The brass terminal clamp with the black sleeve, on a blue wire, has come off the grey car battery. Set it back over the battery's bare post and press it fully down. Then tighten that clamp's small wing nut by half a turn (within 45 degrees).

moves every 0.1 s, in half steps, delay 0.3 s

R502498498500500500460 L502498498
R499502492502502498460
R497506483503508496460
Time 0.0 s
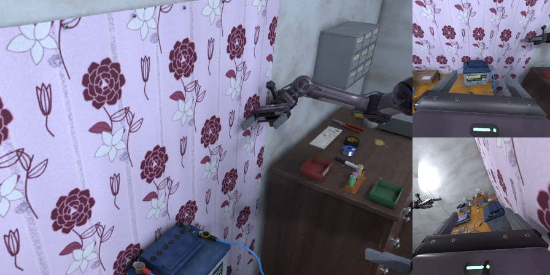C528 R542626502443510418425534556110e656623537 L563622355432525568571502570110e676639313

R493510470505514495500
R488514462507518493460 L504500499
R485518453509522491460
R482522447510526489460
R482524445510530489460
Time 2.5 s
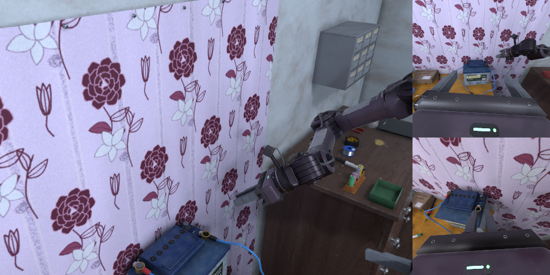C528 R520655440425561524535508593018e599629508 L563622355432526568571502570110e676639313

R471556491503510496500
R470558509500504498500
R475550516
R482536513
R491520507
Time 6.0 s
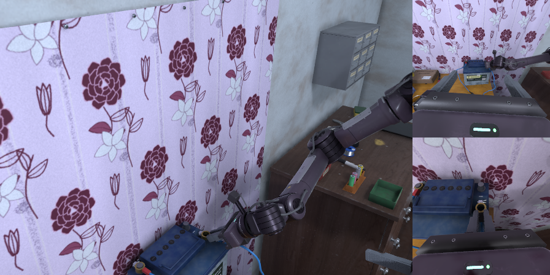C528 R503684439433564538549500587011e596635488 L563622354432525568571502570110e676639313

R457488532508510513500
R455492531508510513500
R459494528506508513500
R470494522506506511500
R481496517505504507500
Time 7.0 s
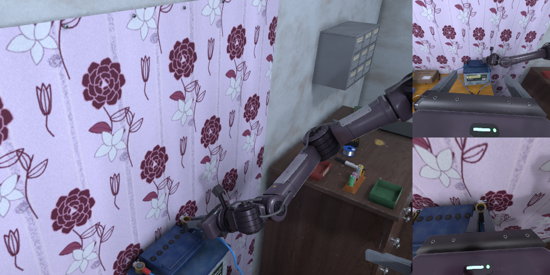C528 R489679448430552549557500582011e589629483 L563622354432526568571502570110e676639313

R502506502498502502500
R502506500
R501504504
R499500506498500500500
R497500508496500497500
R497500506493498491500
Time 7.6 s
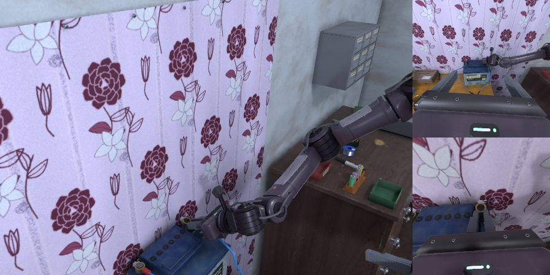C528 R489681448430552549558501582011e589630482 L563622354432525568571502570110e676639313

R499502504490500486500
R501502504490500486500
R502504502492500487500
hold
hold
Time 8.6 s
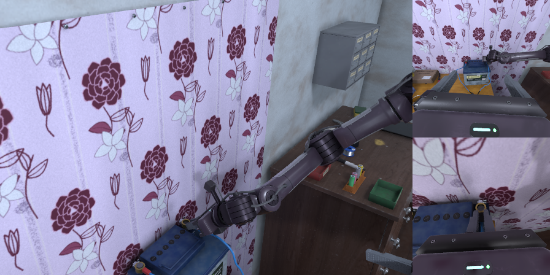C528 R488682449437564544558501581011e591632481 L563622354432525568571502570110e676639313

R501522504494500489500
R501526504494500489500
R501532504494500489500
R501534504494500489500
R501534504494498489500
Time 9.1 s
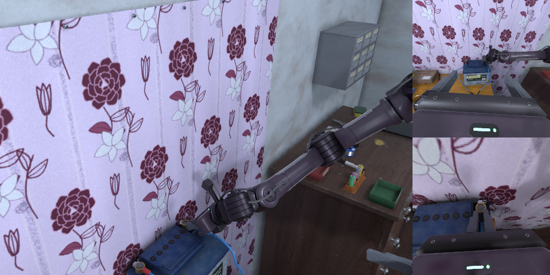C528 R488683449440569541558502581011e592633480 L564622354432525568571502570110e676639313

R501530504
hold
hold
hold
R501518504498500498500
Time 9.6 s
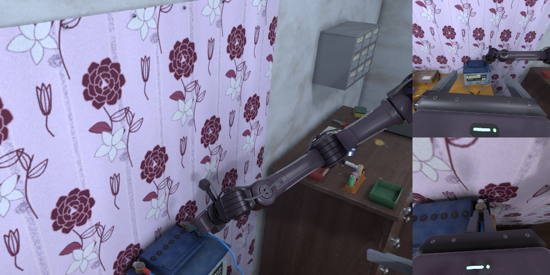C528 R488685449443573539558502581011e592634478 L564622354432525568571502570110e676639313

R501510504500500500500
R501504504500500500500
R502498502500500500510
R502496502
hold
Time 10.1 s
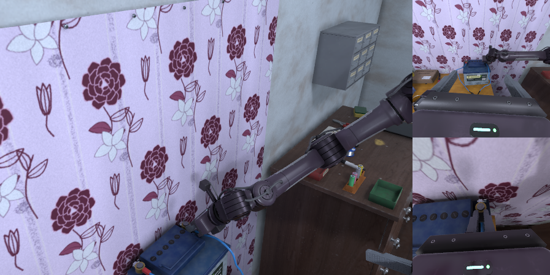C528 R488685449443572539559502581011e593634479 L563622354432525568571502570110e676639313

hold
R504496503
R501482504507500507500
R499470508516500515500
R490476515516500517500
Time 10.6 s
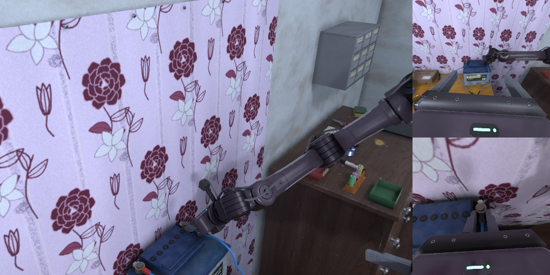C528 R488684449443572539559502581021e593634480 L563622354432526568571502570110e676639313

R481488519512500516500
R476498521506500511500
R479502519503500505500
R486506514502500502500
R490506511501500504500
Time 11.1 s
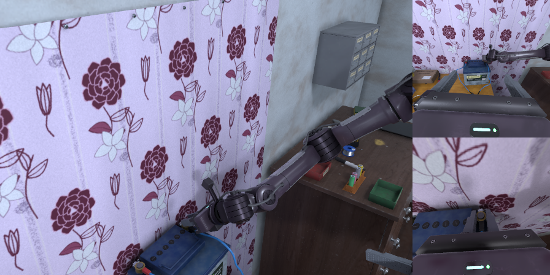C528 R485680452435560547558500581021e590630482 L563622354432525568571502570110e676639313

R492506511
R492504511
R490506511
R490510511
R495512507
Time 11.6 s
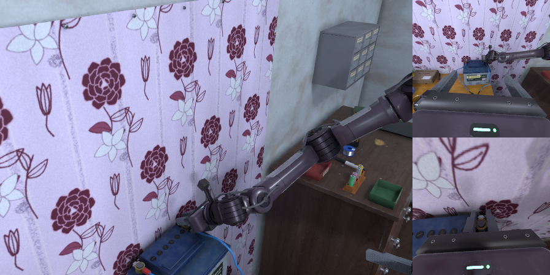C528 R481681454433557548559501581021e589629480 L564622354432525568571502570110e676639313

R499512504
hold
hold
hold
hold
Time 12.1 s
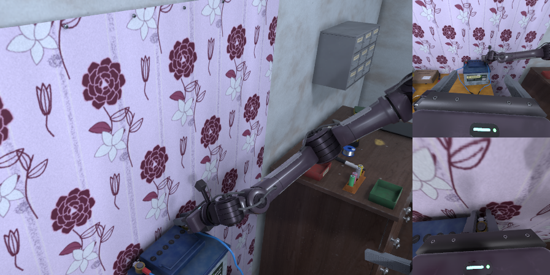C528 R479683455433557548559501581021e588629478 L563622354432526568571502570110e676639313

R510494504497504495500
R515486504491506493500
R522486503483506491500
R529492507478506488500
R531492509476504486500
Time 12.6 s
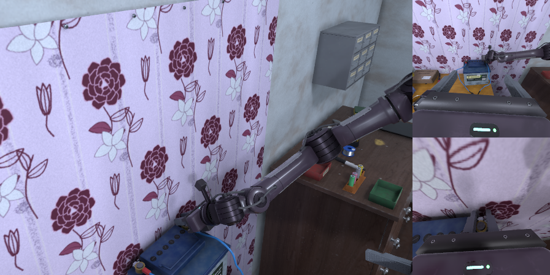C528 R480682455436560548560502580021e589629479 L563622354432526568571502570110e676639313

R529492507476504488500
R525494506478504488500
R521494505479506493500
R514496504470530509500
R506498503458560524500e509514471
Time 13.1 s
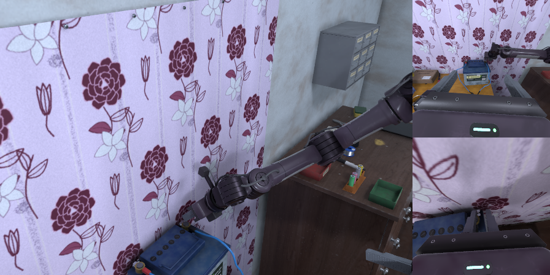C528 R487680456444575536564511576021e594634484 L563622355432525568571502570110e676639313

R502498500449576530500
R502498500446580532500
R502500502446580532500
R502500502448578532500
R502498502457566528500
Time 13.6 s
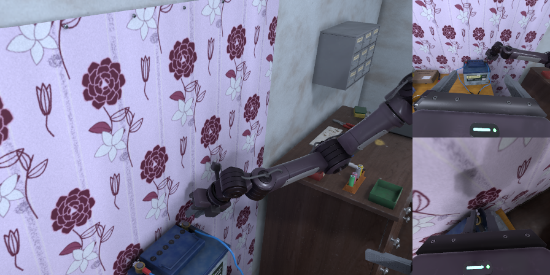C528 R489679457447579532584544530021e598639480 L563622354432526568571502570110e676639313

R502498502467550519495
R499506506481528507500
R495512507490508496500
R492516511495500491500
R492516511495498491500
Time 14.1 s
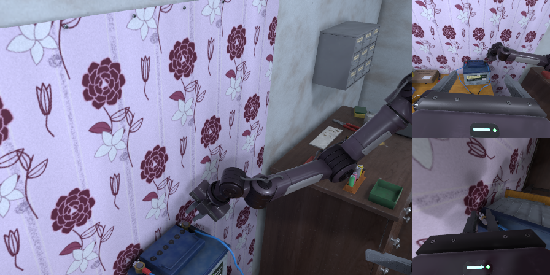C528 R489680457448579532568561458021e599640470 L563622354432525568571502570110e676639313

R495512507495498493500
R497508504495500495500
hold
hold
hold
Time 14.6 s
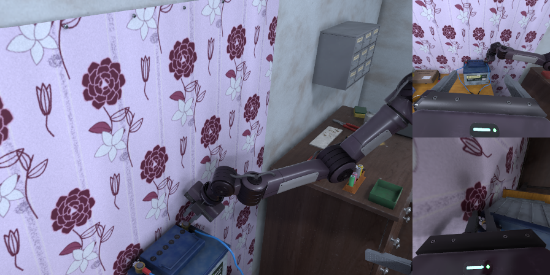C528 R486684459454584528571554456016e597638468 L563622354432526568571502570110e676639313

hold
R500502502500498498496
R498504498502496498500
R499500496
R499500496
R496500497
